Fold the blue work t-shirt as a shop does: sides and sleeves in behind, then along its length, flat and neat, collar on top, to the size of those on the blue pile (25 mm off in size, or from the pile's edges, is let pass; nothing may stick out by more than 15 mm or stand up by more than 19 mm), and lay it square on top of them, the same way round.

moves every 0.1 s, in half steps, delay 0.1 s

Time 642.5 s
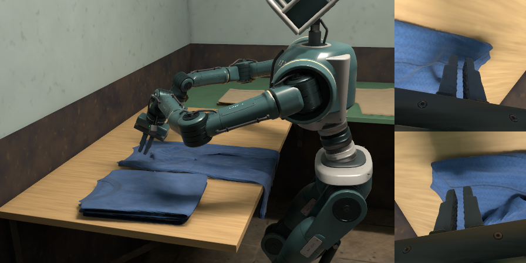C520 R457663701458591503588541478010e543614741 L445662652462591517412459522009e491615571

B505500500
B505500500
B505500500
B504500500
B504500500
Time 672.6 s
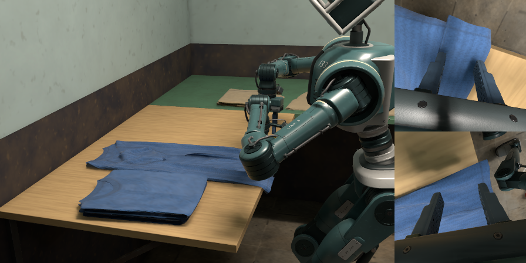C520 R555656675499600494591499460049e590610746 L543667616500600504476504403039e531628542

R500500516501482502500 L505518519498500501500e497510526
R499500513501484502500 L505516517498500501500e494504522
R499500511500488500500 L504514515496500501500e491498519
R501500510500490500500 L503510512e490492515
R500500508500492500500 L502506508e492488508
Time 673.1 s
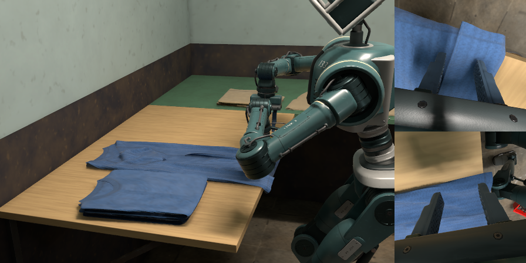C520 R555656678499600493596500473049e593609748 L544672621500600501476501403039e530629547

hold
hold
L500502500
hold
L500500500
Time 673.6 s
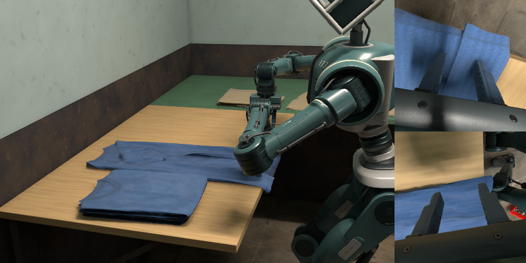C520 R555656679499600493597500476049e594608748 L544672622500600500476500403039e529627548

hold
L500500500
L500504500
L500506500
L499508498
L499510498498500501500
L499510498
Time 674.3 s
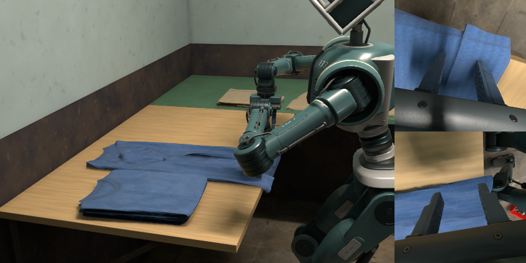C520 R555656679499600493597500476049e594608748 L544674621500600500476500403039e529628548

L499508498
L499508498
hold
L500502500500500500497
hold
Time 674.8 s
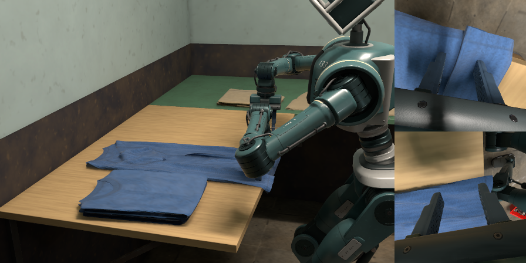C520 R555656679499600493597500476049e594608748 L544676621500600499476499403039e530629548

hold
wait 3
L499500498500500500492
L499500496500500500490
L498500494
L498500494500500500490
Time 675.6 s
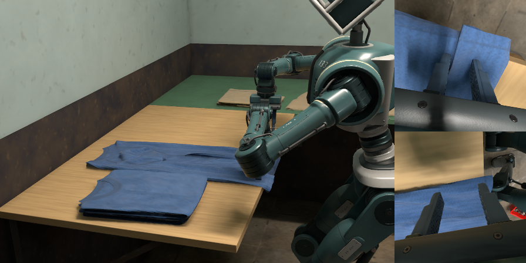C520 R555656679499600493597500476049e594608748 L544676621500600499476499403026e530629547

L498500494500500500490
L498500494500500500497
L498500492
L498500492500500500494
L498500494
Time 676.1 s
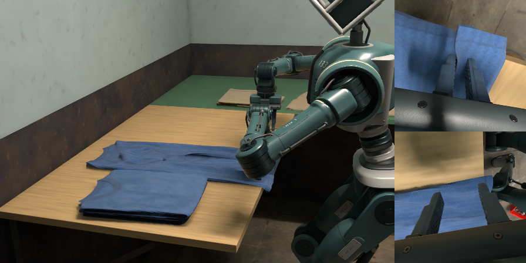C520 R555656679499600493597500476049e594608748 L543676619500600499476499403010e530628545

L498500494500500500497
L500502494
L498502494500500500505
hold
L499500498
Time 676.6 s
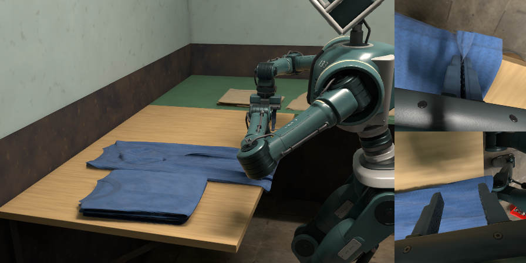C520 R555656679499600493597500476049e594608748 L543676617500600500476500403003e531628543

L500500500500500500495
hold
L500500500
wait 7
L500498500
L500494500
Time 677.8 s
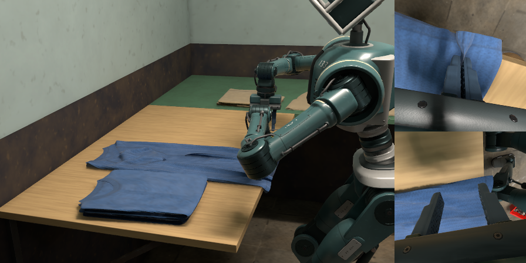C520 R555656679499600493597500476049e594608748 L543676617500600500476500403002e531628543

L501488502
L502486506499500498500
L503486512
L504488515
L505492517
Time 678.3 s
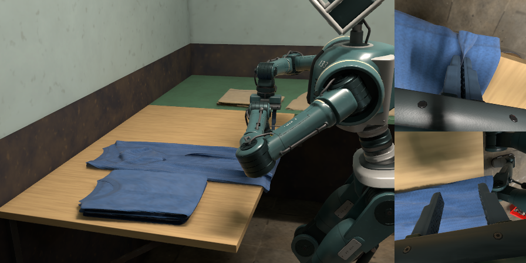C520 R555656679499600493597500476049e594608748 L544673619500600499476500403002e529627546

L505496519
L505498519
L506500521
L506502521
L506502521
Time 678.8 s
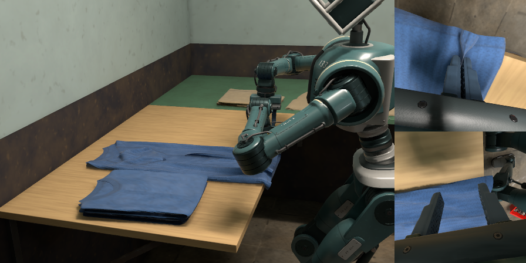C520 R555656679499600493597500476049e594608748 L545672623500600499476499403002e528628551

L505506519
L505508517
L506510513
L505512511
L503510510
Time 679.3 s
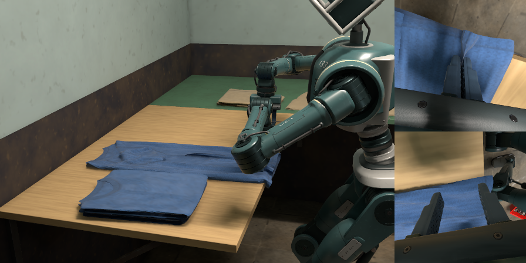C520 R555656679499600493597500476049e594608748 L546674629500600499476499403002e528630557

L502506508
L501504504
hold
hold
hold
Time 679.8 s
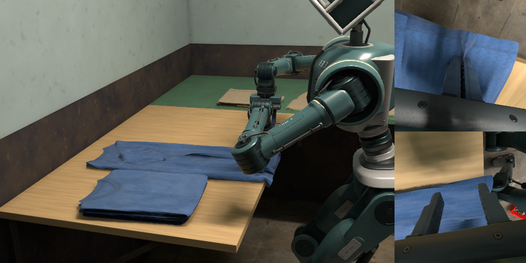C520 R555656679499600493597500476049e594608748 L547675630500600499476499403002e528631557

hold
L501500502500500500510
L501500504500500500511
L502502506
L502502506502500501508
L502502508
L502502508500500500508
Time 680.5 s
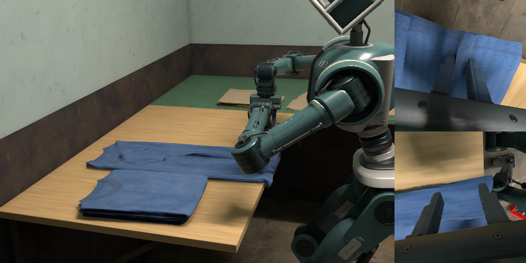C520 R555656679499600493597500476049e594608748 L547675631500600500476500403021e528631559

L503500510
L503498510500500500507
L501498510
L500500508500500500504
L502500506
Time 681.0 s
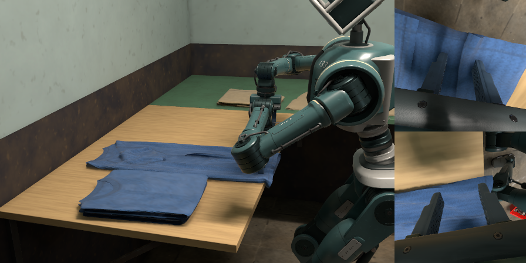C520 R555656679499600493597500476049e594608748 L548675633500600500476500403036e528631561

L501498504
L501498504
hold
L500500500
hold
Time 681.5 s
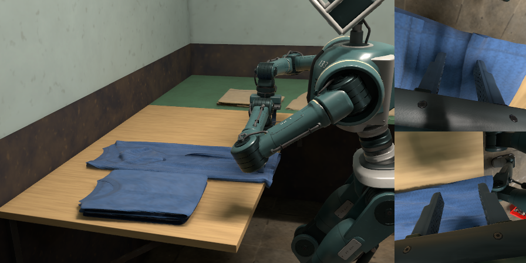C520 R555656679499600493597500476049e594608748 L548675634500600500476500403040e528631562

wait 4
R500500500501500502500 L500492500
R498498499 L498484499e492486500
R498498499501500502500 L498474499e484470500
R496498499501500504500 L495470497500500500503e480458501
R496498499502500506500 L493468498500502500500e484462500
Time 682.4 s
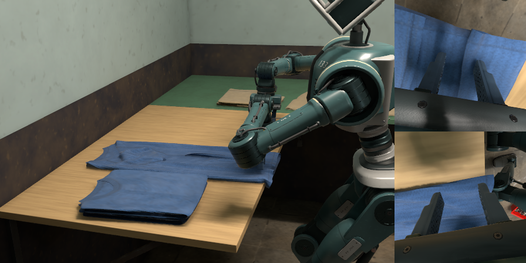C520 R555656679497600494597501476049e593608748 L547671634500600500476500403040e526628562

R494496500502500506503 L493468496499504502500e485466500
R494496500504500507500 L490476494497510505500e488470503
R493496498504500507500 L490488494496516507504e491476505
R491498498504500507500 L488492493494522508500e489470507
R491498498503500510500 L488492493494524508500e486456508
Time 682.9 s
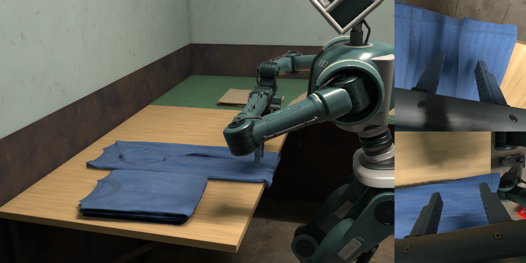C520 R553655679491600496597508476052e593608748 L545665633496600498467497406044e523619563

R491500496503502510500 L486490493492524510500
R491500496503502510500 L486490495492524510500
R489500497503502510500 L488492495494524510500
R491500496503500510500 L486494493494524510503
R490498494503500510500 L486494493492524510500
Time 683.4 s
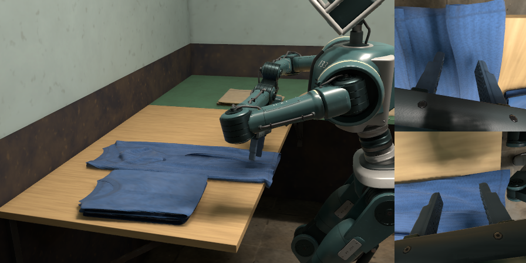C520 R550655678481598499595518475052e591609747 L541663631484599494445486417045e520611564

R490498494503502510503 L488492495492524510503e493470506
R491500496503502512500 L488492495494524510500e495470505
R491500496503500512500 L486494495494524510500e497476503
R490500494503500510500 L486494495492524510500
R490500494503502510500 L486494495492524510500
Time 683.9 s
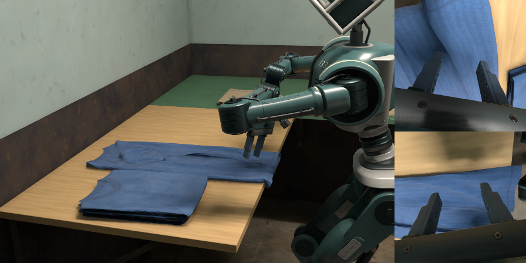C520 R548655676472596502593527475055e590609746 L538661630474596493431477431048e519605565

R490500494503502510500 L488494495492524510500
R488500495503502510500 L488494495492524510503
R488500495505500509500 L487496497494524510500
R490500494505500509500 L487496497494524510500
R490500494503502510500 L489496497492524510500
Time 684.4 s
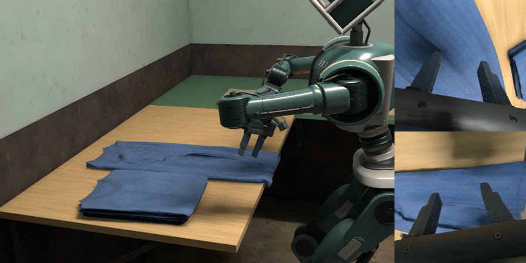C520 R545655675463593506590537475055e586611744 L534660628463593494420465452051e518601566

R490500494503502510500 L489496497492524510500
R490502494503502510500 L489496499494524510500
R490502492503500510503 L489496499494524510503
R490502492503500512500e490502492 L489496499492524510500
R490500492503502512500e488500493 L489496499492524510504
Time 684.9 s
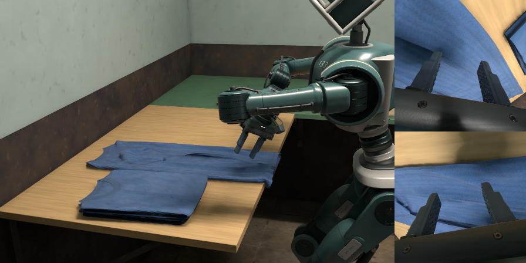C520 R542655673456589508586545475058e585612743 L531659628454589498415455471054e518598565

R490500492503502510500 L489496499494524510500
R490502492503502510500 L489498499494524510500
R490504492503502510500 L491498498492524510500
R490504492503500510500 L492496500492524510500
R490502492503500510500 L492498500494524510500
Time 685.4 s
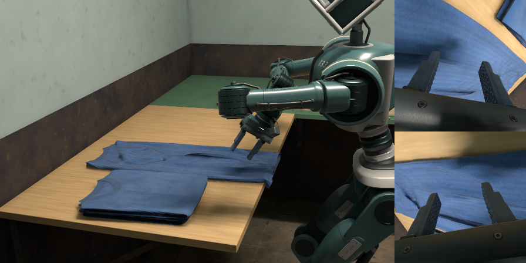C520 R540656671448584511581553475058e581613740 L529658628446584504416446494055e518595564

R490504492503502510500 L492498500494522510503
R490504492502502508500 L492498500494520510500e499480496
R492504492502500508500 L492498502494520508500e502484499
R494504493502500508500 L494498502496518507500e500488494
R495502495502500506500 L496500501495514505500
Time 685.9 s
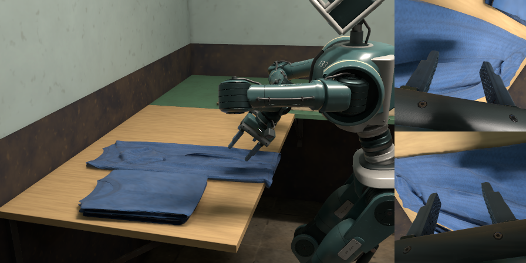C520 R537657669441579514576561476058e578616737 L527658628440579512422439515058e518591563

R495500495502500506500 L496498501497512505500
R495504495 L498500501497512505500
R495502497501502504500 L498500501497510505500
R498502499 L498500501499506502500
R499502498501500502500
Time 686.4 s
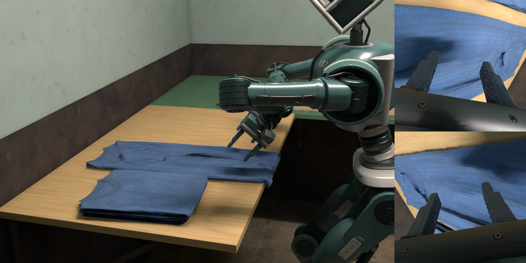C520 R536657668438577515573564476058e577617735 L526657628438577516427436523058e518589562

hold
R500500500
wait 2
B492500500
B477500500
B461500500
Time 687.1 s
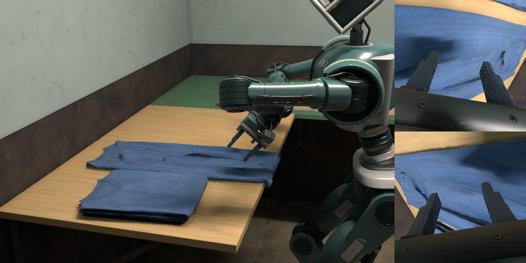C520 R536658668438577515573564476058e578617735 L526658628438577516427436523058e519589561

B450500500
B447500500
B451500500
B461500500
B477500500
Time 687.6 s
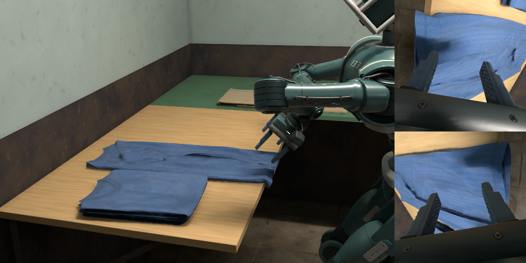C520 R560657661437576515573564476058e602617729 L551657621438577516427436523058e543589555

hold
hold
hold
hold
hold
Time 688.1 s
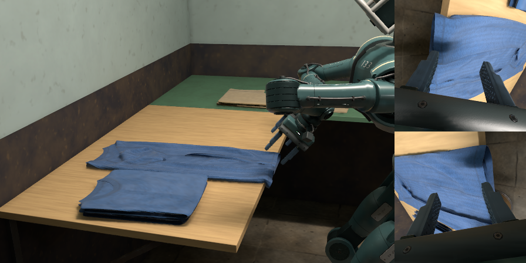C520 R566658660437577515573564476058e607617727 L556658620438577516427436523058e549589554

hold
R500504500 L500504500
R501510498 L500510500
R501518498 L501518502
R501522498 L501522502
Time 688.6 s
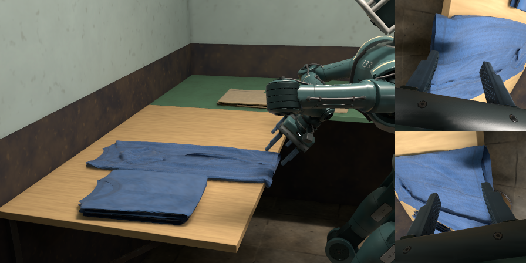C520 R566659659437576515573564476058e608618727 L556659620438577516427436523058e548590554

R501526498 L501526502
R499528496 L500528500
R499532496 L498530501
R501530496 L499530502
R501530496 L499530502
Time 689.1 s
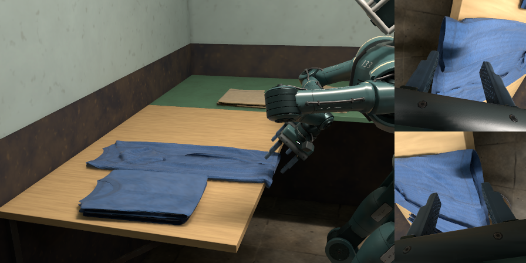C520 R566667659437576515573564476058e609622726 L556667620438577516427436523058e548596555

R499530496 L498528501
R499530498 L498528501
R499530496 L496530501498500501500
R497530497 L494528502e500512508
R494526500502500499500 L490526503e499506504
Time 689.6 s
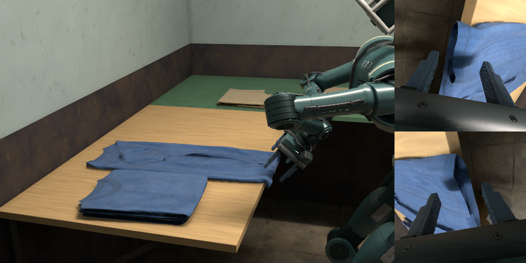C520 R566675658437576515573565476058e610626724 L555675621438577515427436524058e549601557

R488522503 L486520502
R484514502 L483514505
R485508504 L485508504
R488506503 L488506503
hold
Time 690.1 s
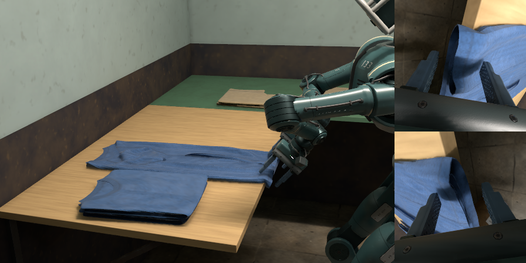C520 R562679658437576516573564477058e610627724 L551678622438577515427436524058e549601557

R498500501
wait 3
R500502500
L500502500
L500504500
R500502500 L500504500
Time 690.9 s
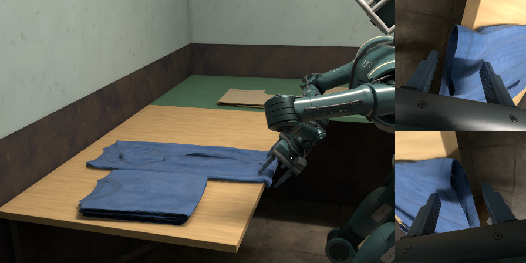C520 R562679658437576516573564477058e610627724 L551679622438577515427436524058e549602557

L500504500
R500502500
R500502500 L500504500
R500502500
R500502500 L500504500
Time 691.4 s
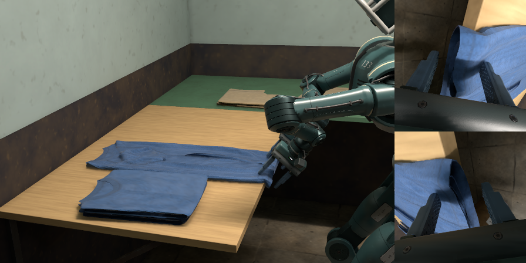C520 R562680659437576516573564477058e610627724 L551680622438577515427436524058e549602557

R502502499 L501504498
R506502498 L505504497
R510502497 L510502497
R513502494 L514502496
R513502494 L514502496
